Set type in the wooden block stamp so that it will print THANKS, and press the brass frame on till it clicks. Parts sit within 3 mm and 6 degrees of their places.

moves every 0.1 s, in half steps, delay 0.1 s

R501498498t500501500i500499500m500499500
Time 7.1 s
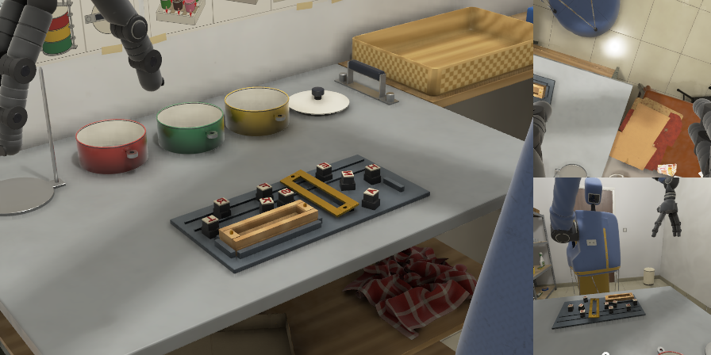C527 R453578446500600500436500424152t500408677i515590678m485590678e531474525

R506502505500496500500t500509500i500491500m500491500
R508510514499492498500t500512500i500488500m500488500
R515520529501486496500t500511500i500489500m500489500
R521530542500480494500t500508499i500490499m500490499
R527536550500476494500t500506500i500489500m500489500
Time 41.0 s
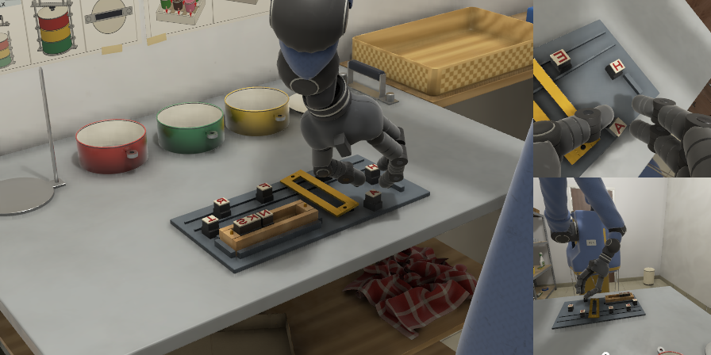C527 R533646539536581547593468484018t500479676i515520678m485520678e535489556

R502526493500538500500
R501520496500514500500
hold
hold
R501498498
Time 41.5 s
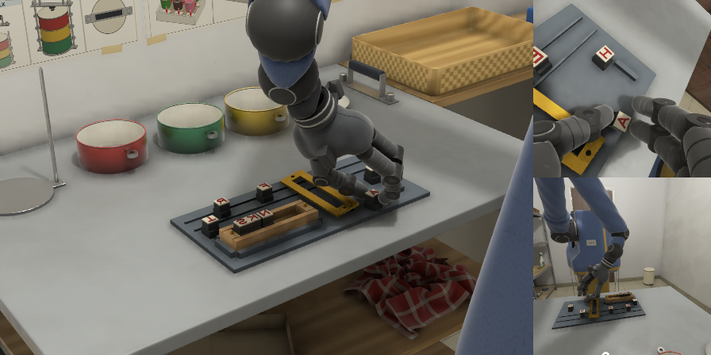C527 R534651538546581537587468462018t500479676i515520678m485520678e534496562

hold
hold
hold
Rt500504500i500494499m500496500
R498496499
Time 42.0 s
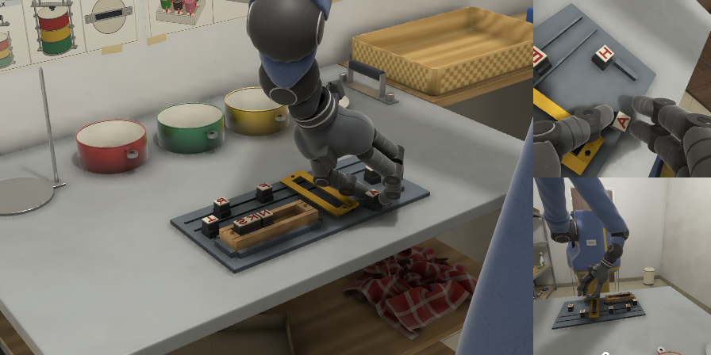C527 R534651538546581537587468462018t500479676i515520678m485520678e534496563

Rt500504501i500495500
Rt500504500i500496500m500496500
Rt500501500i500501500m500499500
R501492498t500503498i500499499m500498499
R501474498t500505497i500497498m500496498e513478496
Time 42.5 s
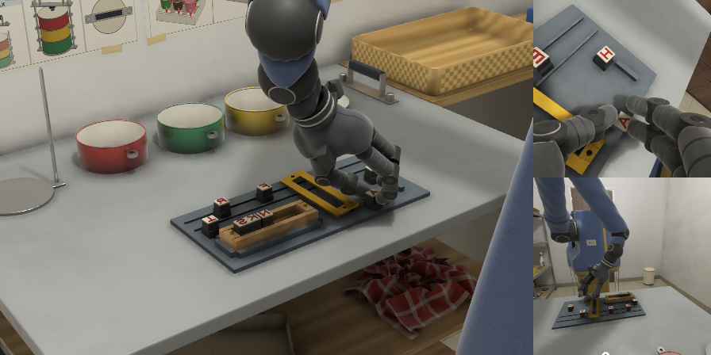C527 R534651538546581537587468462010t500483677i515514678m485516678e534496563

R501456496t500506497i500496498m500495498e525464493
R501446496t500506498i500496499m500494498e533460492
R497448497e531464493
R485466492499502498500m500493498e509480489
R468488484499504498500e485500486
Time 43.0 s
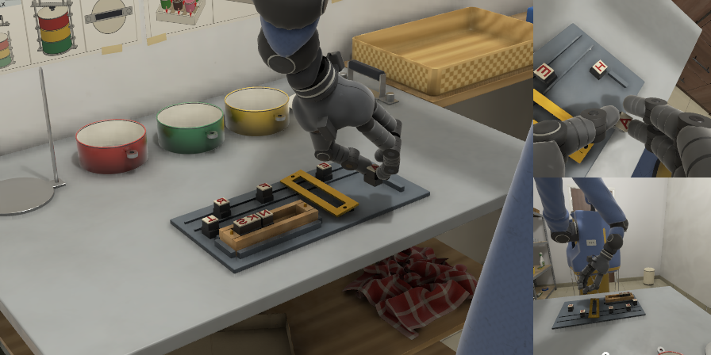C527 R533640538545581537587468462005t500485676i515510676m485516678e541487560

R442498473499506498500i500499500e465512475
R425498464499506498500m500492498e456516465
R415498458499506498500e451518460
R410498458498506499500e450520456
R413498461498506499500
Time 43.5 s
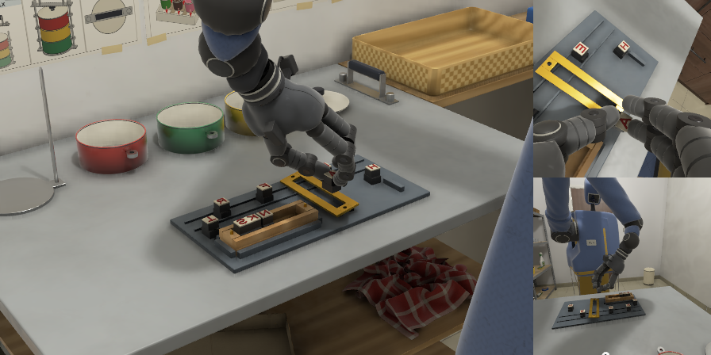C527 R516639530549580534584466458005t500485676i515509676m485516678e533489552

R420498463
R437500471500504500500
R456502478500504500500
R480504487
R494504495
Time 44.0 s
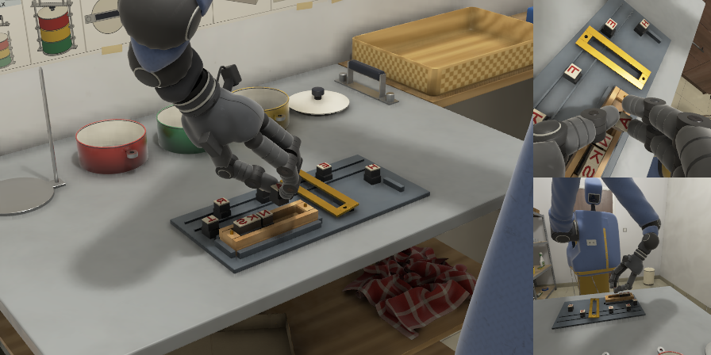C527 R499640522551580530582464455005t500485676i515509676m485516678e522493542

R500502500
hold
Ri500499500m500491497
hold
R501500496
R498508494497504497500
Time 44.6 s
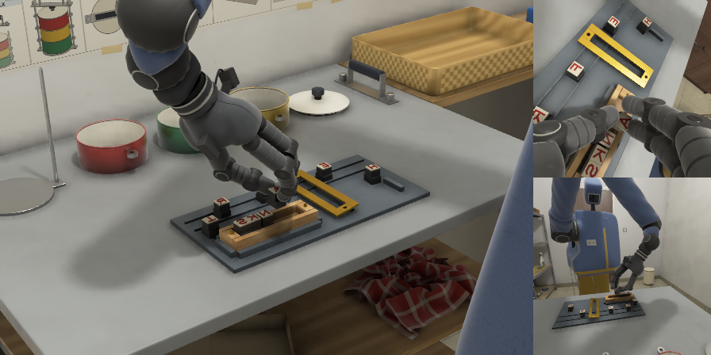C527 R498641522551580531582465455004t500485676i515508676m485516678e521494542

R496516493491508492500
R494518495
R499514496
R501512496
R501512496
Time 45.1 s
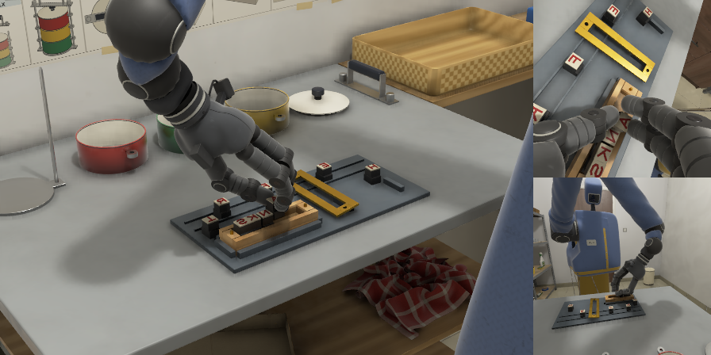C527 R498644521555580526579460454004t500485676i515508676m485516678e519499544

R499514496e488512495
R499514496
hold
R501506496
Rt500501501m500490496
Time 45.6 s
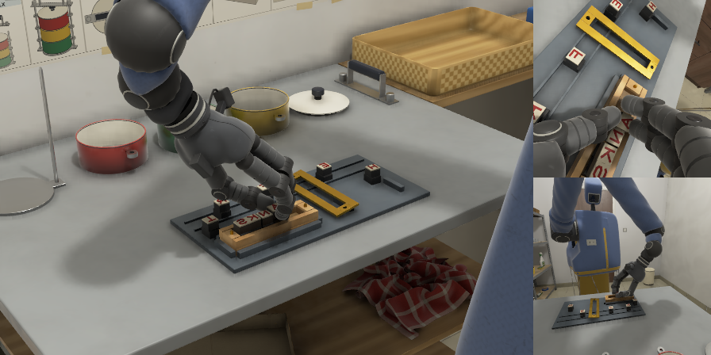C527 R497647521555580526579461454003t500488675i515508676m485517679e517500544

hold
R501504496500502500500m500492497
R501504498499510498500t500500499m500497499
R504504499499518498500t500499500i500501500m500501500
Rt500497500i500503500m500501500
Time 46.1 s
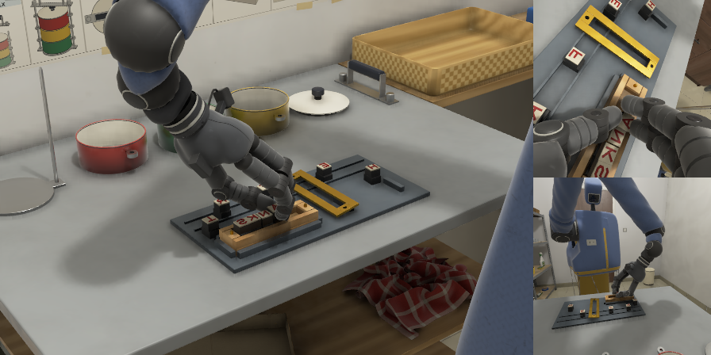C527 R497647521556579524578460451002t500488675i515508676m485519679e517501544

R503498497t500495501i500504500m500502500
R503482495500502500500t500493501i500505500m500503499
R504466499t500490502i500508501
R514464511499500504500t500493502i500508502m500500499
R530476524497500509500i500507502
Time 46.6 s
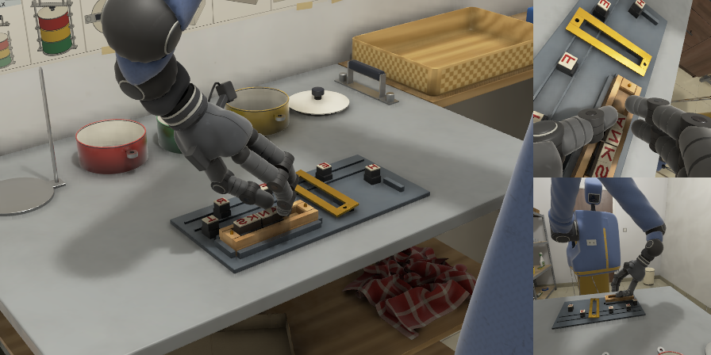C527 R498644521557580520575460446013t500482675i515514676m485523678e520500547

R552488547494502514500e575476578
R567494564493502519500e601472593
R575494570494502521500e615466591
R576496567492502521500i500501500e623472593
R572494566492502521500e630482593
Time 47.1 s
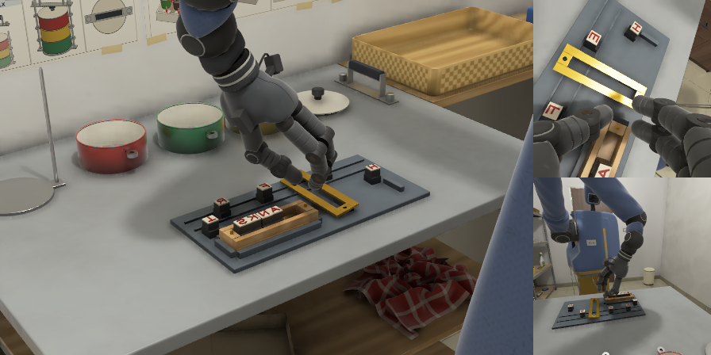C527 R511642535546588516579469448020t500478676i515520678m485522678e542492567

R572496566494502521500e635494591
R571496564494504521500e642502585
R569496565492504521500e653508580
R561500557493502519500e640522573
R548506544496500514500e613544571
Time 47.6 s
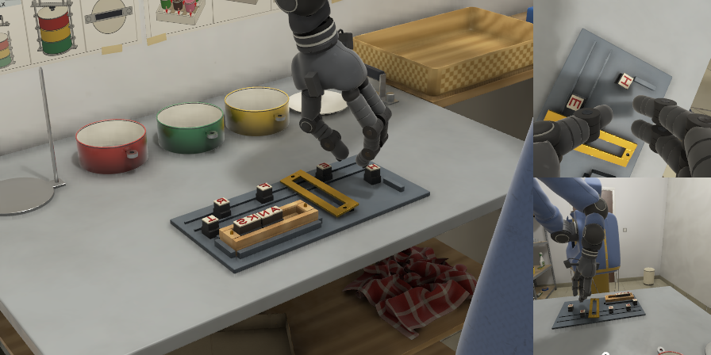C527 R530641553528596508583480447021t500478676i515521678m485522678e580489590

R531514526498500507500e573562564
R514522511e532568553
R502520499e504556536
R499510496502500499500
hold
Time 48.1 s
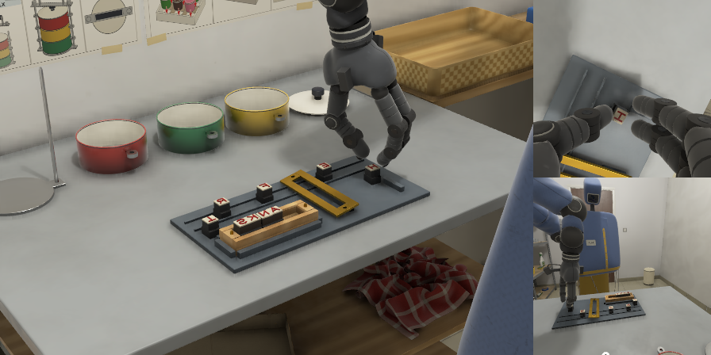C527 R537646560521598505584485448021t500478676i515521678m485522678e596503605

hold
hold
R501510498
R503522495
R503524495
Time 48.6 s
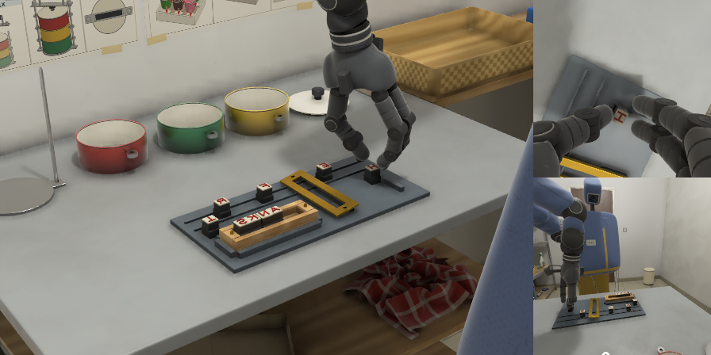C527 R537647560521598506584485448021t500478676i515521678m485522678e596504605

R501518496
hold
hold
hold
R499498498500502500500t500505500i500495500m500495500
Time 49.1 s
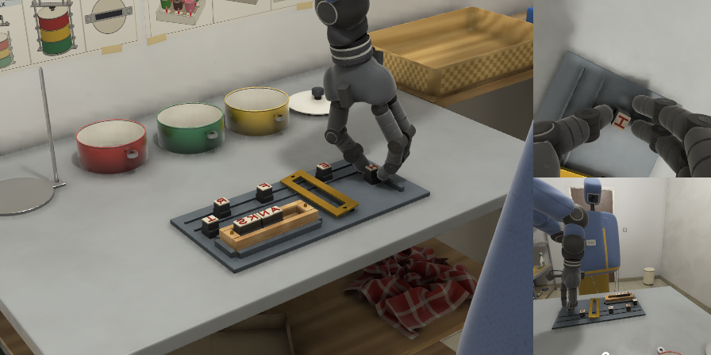C527 R537651560521598506584485448021t500478676i515521678m485522678e594507606

hold
Ri500495500m500495500
R499498498t500505500i500495500m500495500
R499496498t500501500i500499500m500499500
R499492498t500503499i500498499m500498499
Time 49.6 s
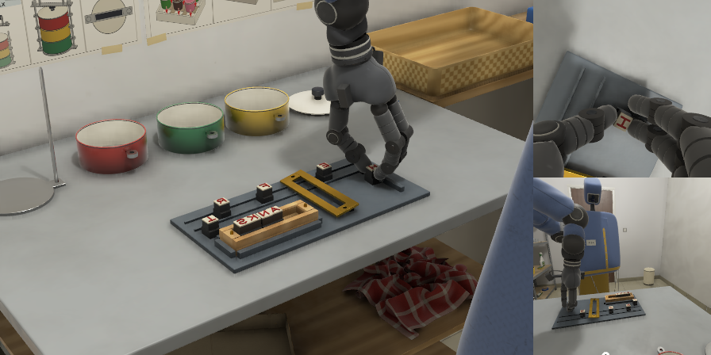C527 R537651560521598505583485447010t500483677i515516678m485517678e594507606

R501474498t500505497i500497498m500495497
R501456498t500507497i500496498m500494497
R501446496e526468488
R496450495i500497499m500493498
R484468482500498500500
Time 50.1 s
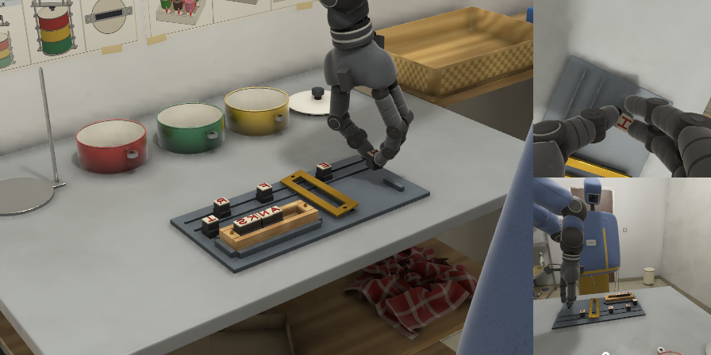C527 R537644560521598505583485447006t500485676i515511676m485517678e598502605

R467488466i500499500
R446498443499494498500e422494475
R428498425499492498500e400492465
R418496412498492499500e391494457
R415496408498490499500e393500455
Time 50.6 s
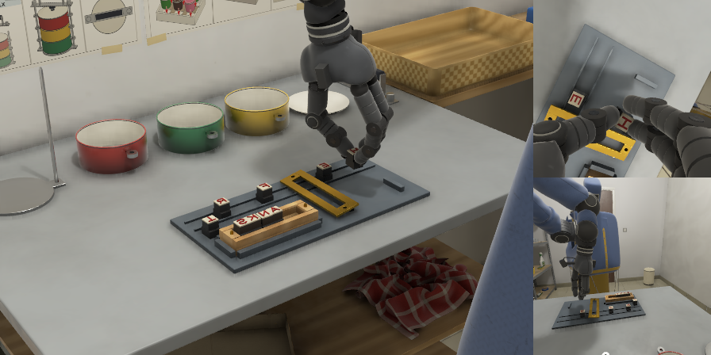C527 R526640549521597506585484450005t500486675i515510676m485517678e583498598

R418498412498490499500e396504451
R424498418498492499500e407506454
R439500435496494501500e431508464
R457502454
R481504477498498501500
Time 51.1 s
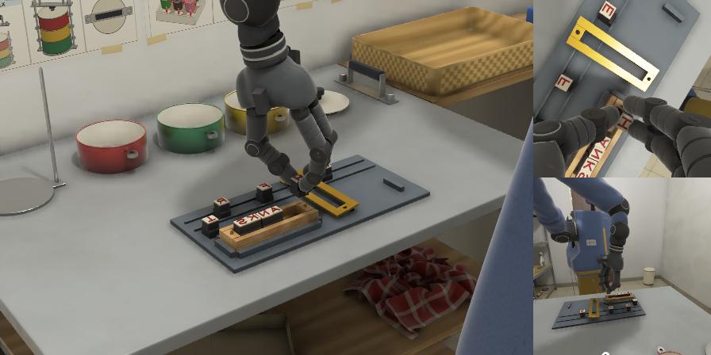C527 R506640527523597506589482457005t500486675i515510676m485517678e556498584

R493504492
hold
hold
R501498498501498502500
hold
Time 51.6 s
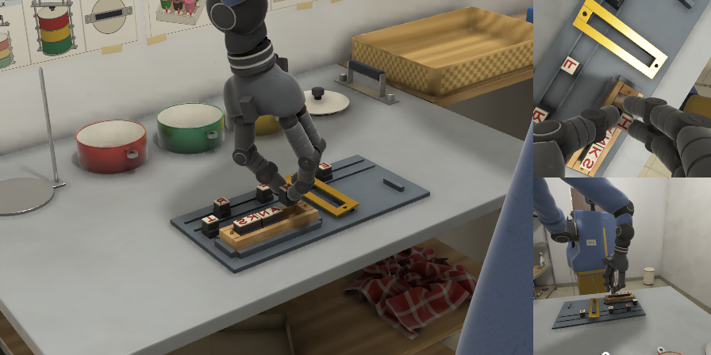C527 R503641524523597505589482458005t500486675i515510676m485517678e553499582

hold
R498512499498500501500
R496526499497498503500
R498526499
R499518496
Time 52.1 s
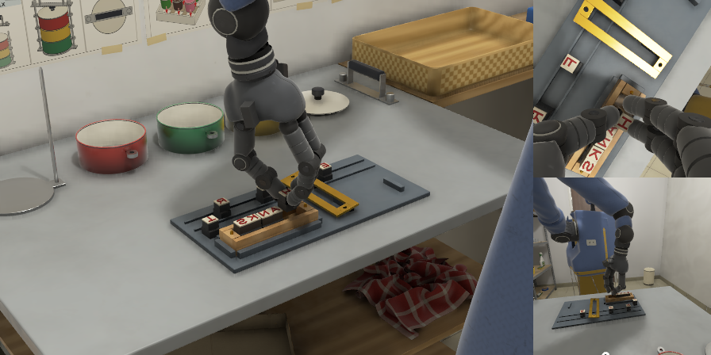C527 R502644524521598505590482460005t500486675i515510676m485517678e553501584

R498514494
R498512494
R499508496
hold
Rt500502500m500490497
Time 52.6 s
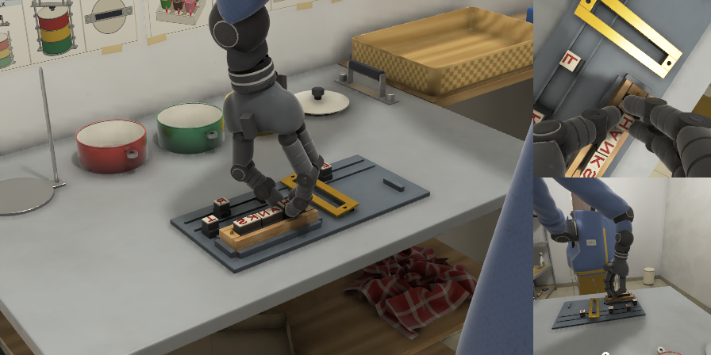C527 R502648524520598505590483460004t500487674i515510676m485518678e551504585

hold
R503504497
R503494497
R503484497
R501472498e511482495
R499464498t500505498i500499500e515478495
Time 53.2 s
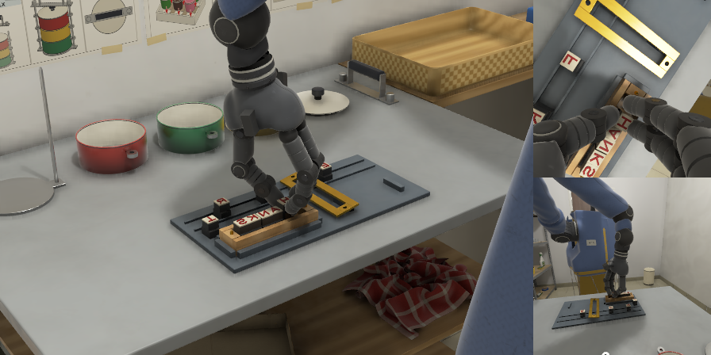C527 R502646524520598504590483460005t500485676i515510676m485516678e552503585

R502474499497500497500e516492506
R503490503493502496500e515506514
hold
hold
hold
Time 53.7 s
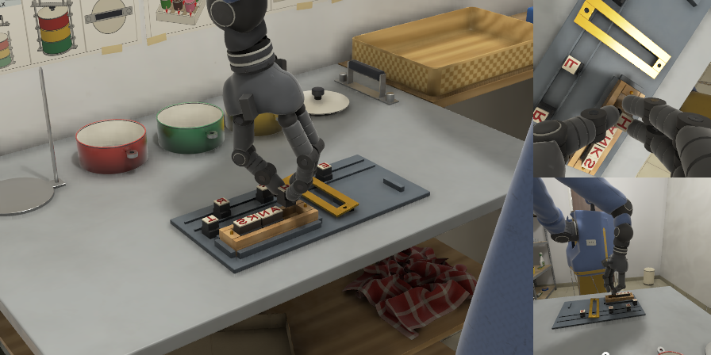C527 R502642525522598501589480460005t500485676i515509676m485516678e555501585

hold
hold
R501510496503500503500
R502520493506500505500
R502522493
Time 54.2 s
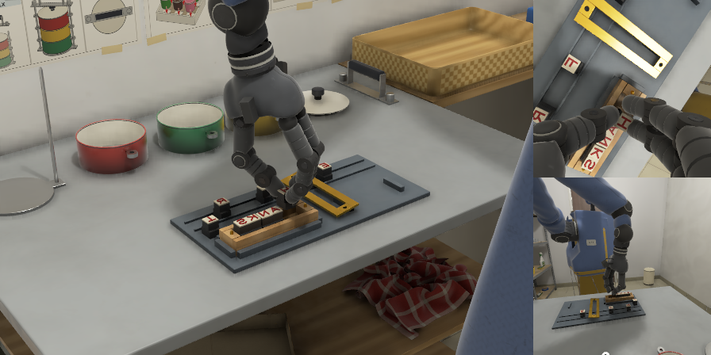C527 R502644525521598502590482460005t500485676i515509676m485516678e555501585

R498516494
R497514497
R499512496
hold
R501504496
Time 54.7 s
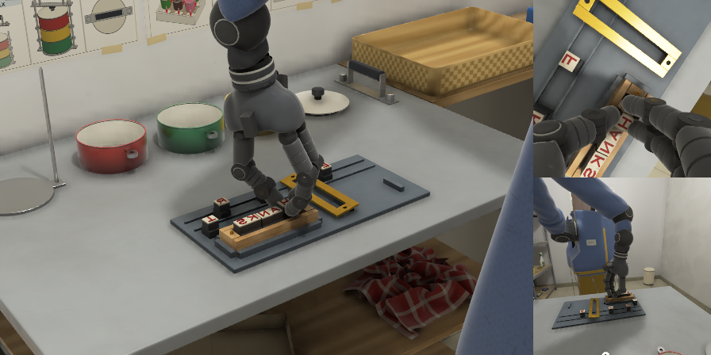C527 R502647524520598504590483459004t500486675i515509676m485516678e552504585

hold
hold
R503504495500508500500t500502500m500495498
R503504497500516500500t500499500m500499500
R503504497499514498500t500498500i500502500m500501500
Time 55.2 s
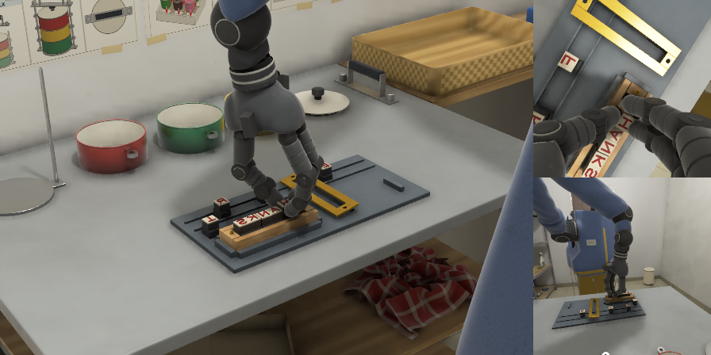C527 R502647524519598503588484456004t500486675i515509676m485517678e552504586

R503500497t500497500i500503500m500502500
R503484497t500495500i500505500m500503499
R501466498500498500500t500492501i500508501m500504499
R490464495499484502500t500493502i500509502e511472488
R481474493497466505500m500502500e501474481
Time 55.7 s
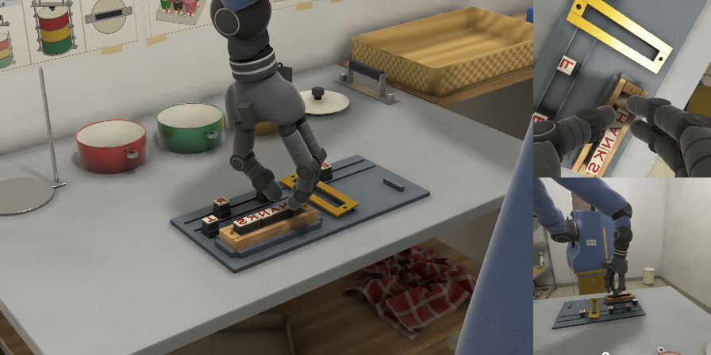C527 R502643524520598502587484454015t500480675i515515676m485521678e554503587

R468486491498444507500i500505501e486478473
R457494488498426509500e478480469
R450498486498414509500e472480462
R448498486501408510500e474478460
R446496487505404509500e473476458
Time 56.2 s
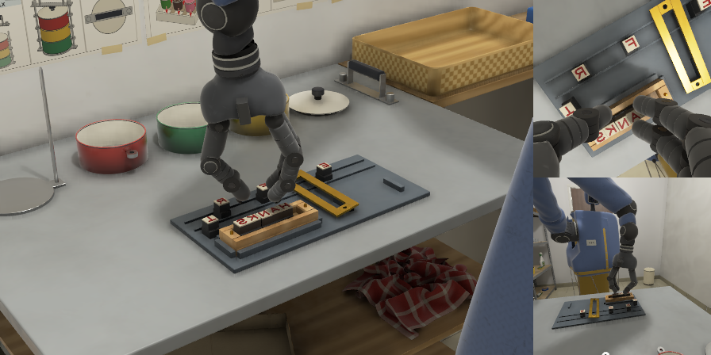C527 R491641522510599509598489514022t500477677i515522678m485523678e550496578

R446498487508406506500e470480457
R446498487509410503500e470482455
R452498487511418503500e475484459
R464502490511434503500e478490469
R477510492509454502500e480500481
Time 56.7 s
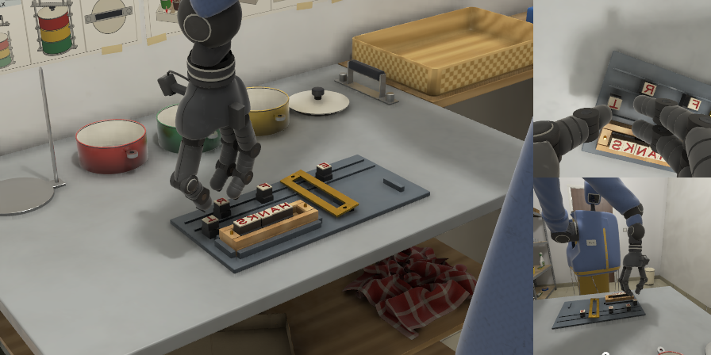C527 R477642519495598518558488581022t500477677i515522678m485523678e543490565

R488518495504476501500e484510494
R497522497
R501514498
hold
R501498496
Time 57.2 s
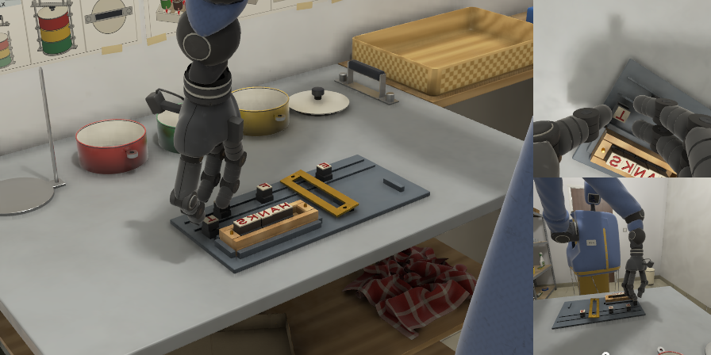C527 R475646519492598520545485588022t500477677i515522678m485523678e539491563

hold
hold
hold
R499510502
R499522504500502500500
R501524504
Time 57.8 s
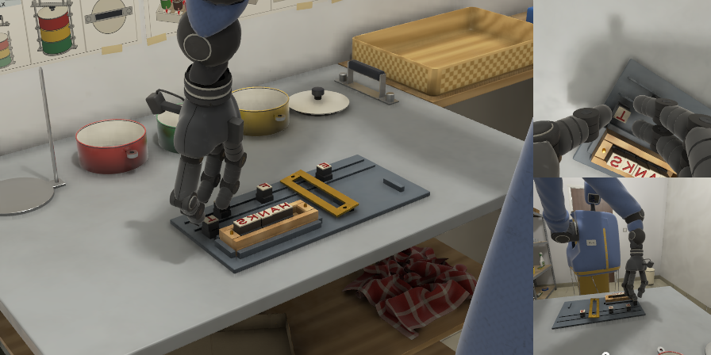C527 R475647519492598520545486588022t500477677i515522678m485523678e538492563

R500516500
R499508498
hold
hold
hold
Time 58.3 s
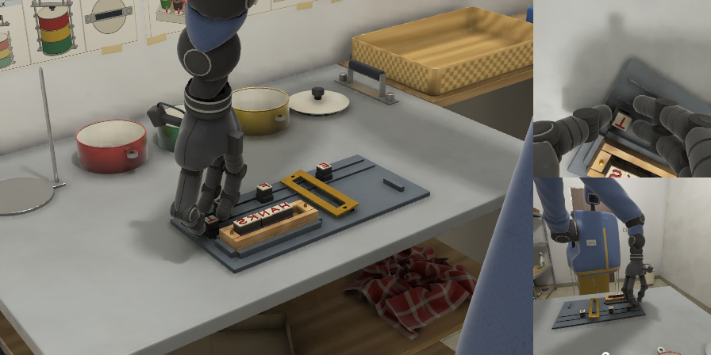C527 R475651520492598520546486588022t500477677i515522678m485523678e536495564

Rt500505500i500496500m500495500
hold
Rt500505500i500496500
Rt500505500i500496500m500495500
R501496498i500496500m500495500
R501492498t500500499i500496500m500500499
